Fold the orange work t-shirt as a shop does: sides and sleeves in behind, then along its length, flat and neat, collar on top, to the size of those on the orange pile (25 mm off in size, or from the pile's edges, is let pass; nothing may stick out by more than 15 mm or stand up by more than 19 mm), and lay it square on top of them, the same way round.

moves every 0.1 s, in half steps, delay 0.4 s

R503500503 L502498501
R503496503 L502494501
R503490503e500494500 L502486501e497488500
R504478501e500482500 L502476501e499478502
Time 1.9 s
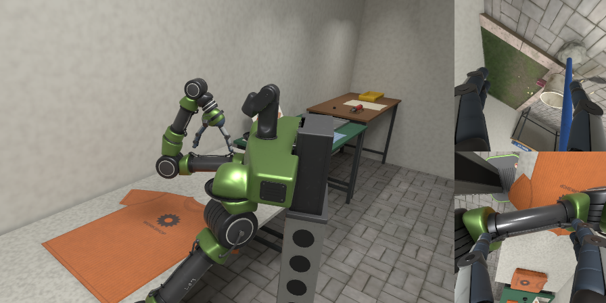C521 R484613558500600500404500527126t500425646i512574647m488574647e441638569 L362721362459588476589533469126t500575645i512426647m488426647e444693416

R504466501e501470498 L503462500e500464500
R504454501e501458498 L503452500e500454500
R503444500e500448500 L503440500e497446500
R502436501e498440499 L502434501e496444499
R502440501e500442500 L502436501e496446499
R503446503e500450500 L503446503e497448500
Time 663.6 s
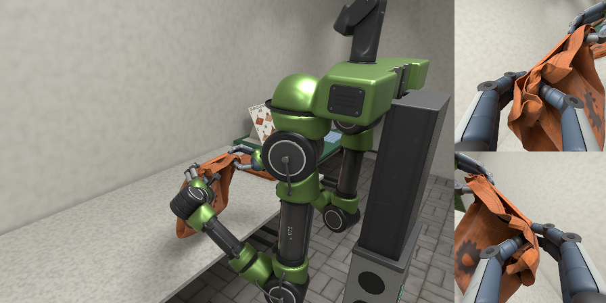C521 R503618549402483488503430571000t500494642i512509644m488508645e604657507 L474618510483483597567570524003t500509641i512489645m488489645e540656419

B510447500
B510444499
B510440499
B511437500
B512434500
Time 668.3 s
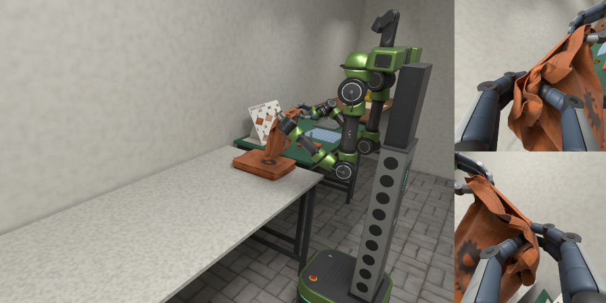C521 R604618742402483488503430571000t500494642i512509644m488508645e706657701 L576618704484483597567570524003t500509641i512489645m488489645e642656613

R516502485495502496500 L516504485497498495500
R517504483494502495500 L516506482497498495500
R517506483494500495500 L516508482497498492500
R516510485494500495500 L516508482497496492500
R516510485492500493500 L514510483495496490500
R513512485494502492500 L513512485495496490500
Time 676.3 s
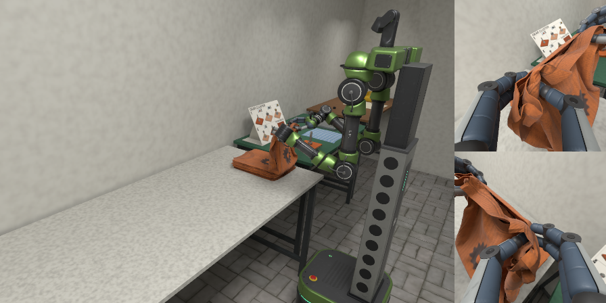C521 R599643743402518497490458590000t500494642i512509644m488508645e707657700 L571643704473518595589542517003t500509641i512489645m488489644e643656613

R476528519492502491500 L474528517492498491500
R476528519492504491500 L474528517492496491500
R476528519495504490500 L476528519492496491500
R476526519495504490500 L476528519492496491500
R476528519495504490500 L476526519494496492500
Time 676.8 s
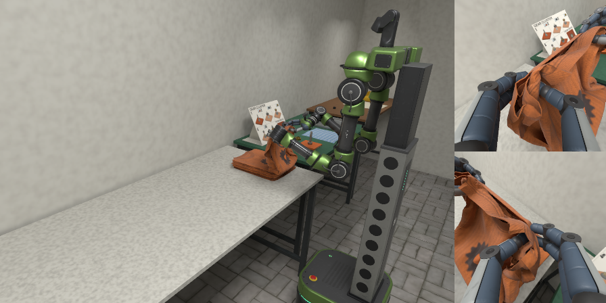C521 R593649747403525498489463592000t500494642i512509644m488508645e703657705 L565649708473524593591537517003t500509641i512489645m488489644e637657615

R476528519492504491500 L476526516494496492500
R477528517494504492500 L476526516494496492500
R477528517494504492500 L476528516492498491500
R477528517495504490500 L476528516492498491500
R477528517494504489500 L476528516492496491500
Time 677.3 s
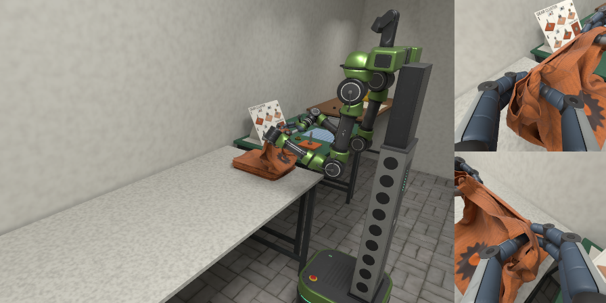C521 R587656752405532499489469594000t500495642i512509644m488508645e697656710 L559656713472531591593531518003t500509641i512489645m488489644e631656619

R477526517495504490500 L477528517494496492500
R478526516494502492500 L478528516494496492500
R478526516494502492500 L478528516494496492500
R478526516494504492500 L478526516494496492500
R478526516495504490500 L478526516494496492500
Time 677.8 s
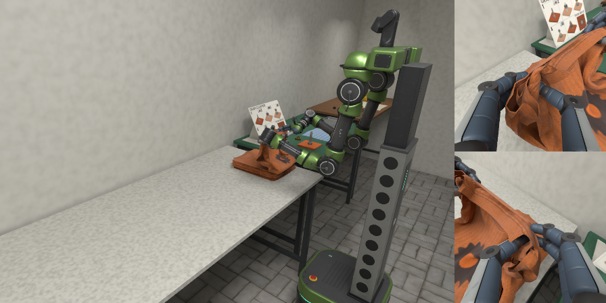C521 R582661755407538500489474596000t500495642i512509644m488508645e694655713 L554661717472538588595526519003t500509641i512490645m488489645e626656622

R478526516495504490500 L478526516494498492500
R480526517495502490500 L478524513492498491500
R481524516495504490500 L480524514492498491500m500521490
R481524516495504490500 L480522514492498491500
R483522514495504490500 L481522513494496492500
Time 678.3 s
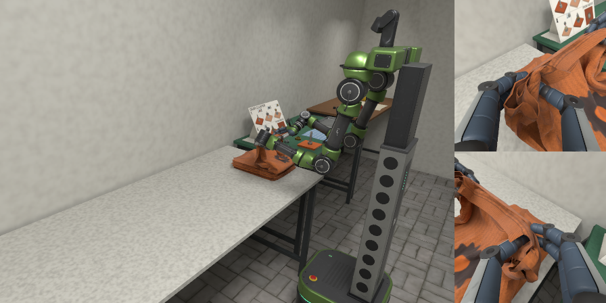C521 R577668759410544500489479597000t500495642i512509644m488508645e688654718 L548668721473544586596521520002t500509641i512490645m488489644e620655626

R483522514495502490500 L481520513494496492500
R484520513495502490500 L482522511494498492500
R484520513494502492500 L482520511492498493500
R484520513494502492500 L484520510492498493500
R485518511495502493500 L485518511492498493500
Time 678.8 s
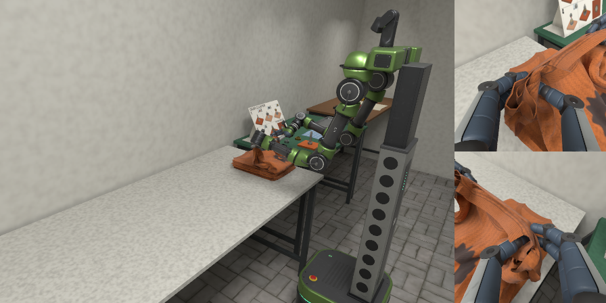C521 R573673762413549500490483598000t500495642i512509644m488508645e684652721 L544673724474549583596516520002t500509641i512490645m488489645e615653629

R491510508497502495500
R496504502
hold
hold
L501498498
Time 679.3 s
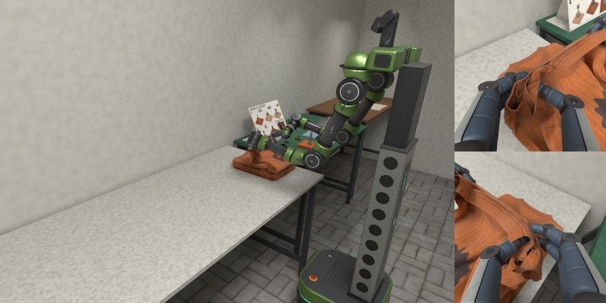C521 R569678765416554499490488599000t500495642i512509644m488508645e679650725 L540678726476555580597512521002t500509641i512490645m488489645e611652632

hold
hold
hold
R503498500
hold
hold
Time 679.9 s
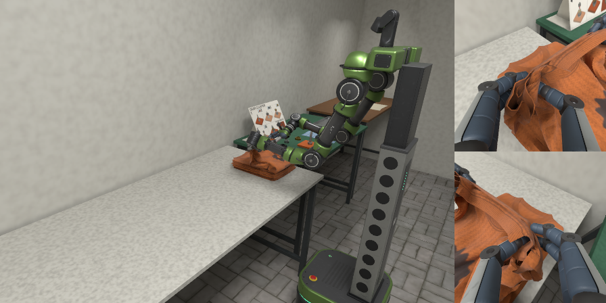C521 R569678765416555499491488599000t500495642i512509644m488508645e679650726 L540678727476555580597512521002t500509641i512490645m488489645e610651633

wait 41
R499502502500500497500 L497502500500498497500
R495506506 L495506503498498496500
R491510508498502496500 L489508506497498495500
R489512509497502495500 L488510508495498496500
R487512509495502493500 L486512507494498495500
R488510511497502492500 L488512508495498493500
R488512511497502492500 L485512508495498493500
R487514512497502492500 L487514509495498493500
